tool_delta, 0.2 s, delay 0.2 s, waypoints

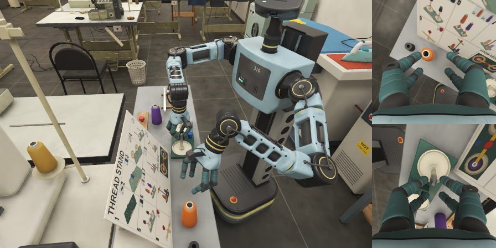R -24 654 689, 0 100 0, -89 1 -46, 20, tips 19 -18 131, 19 18 131, -19 18 131, -19 -18 131. L 28 563 376, -40 88 -25, -54 0 84, 46, tips 19 31 131, 19 -31 131, -19 -31 131, -19 31 131. Base. Camera 754, 0 66 76, 100 -1 0

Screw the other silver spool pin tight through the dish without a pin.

R509516500500500383501t500500500i500501500m500499500r500501500 L500500500500500501499t500500500i500500500m500500500r500500500 B500500500
